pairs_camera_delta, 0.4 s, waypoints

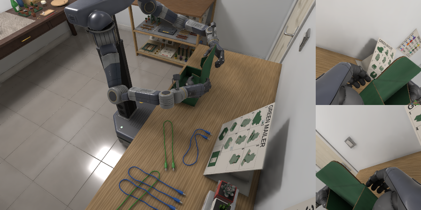R 213 -132 952, 32 -58 75, 95 21 -24, 61, tips 15 9 124, 21 84 125, 4 85 125, -12 85 122, -27 87 109. L 297 -251 1044, -60 75 -28, -77 -46 44, 61, tips 15 -9 124, 21 -84 125, 4 -85 125, -12 -85 122, -27 -88 110. Base. Camera 848, -5 -63 -77

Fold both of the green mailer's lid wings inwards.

R: position x=+0 y=+0 z=+0 rotation rx=+0.1 ry=+0.3 rz=+0.4 grip=-5 thumb thumb_x=+1 thumb_y=+1 thumb_z=+0 index index_x=+0 index_y=-5 index_z=+0 middle middle_x=+0 middle_y=-5 middle_z=+0 ring ring_x=+0 ring_y=-5 ring_z=+0 little little_x=+0 little_y=-5 little_z=+0 | L: position x=+0 y=+0 z=+0 rotation rx=+0.0 ry=-0.4 rz=-0.4 grip=-4 thumb thumb_x=+0 thumb_y=+1 thumb_z=+1 index index_x=+0 index_y=+5 index_z=+0 middle middle_x=+0 middle_y=+5 middle_z=+0 ring ring_x=+0 ring_y=+5 ring_z=+0 little little_x=+0 little_y=+4 little_z=+0 | base forward=+0 left=+0 turn_left=+0.0
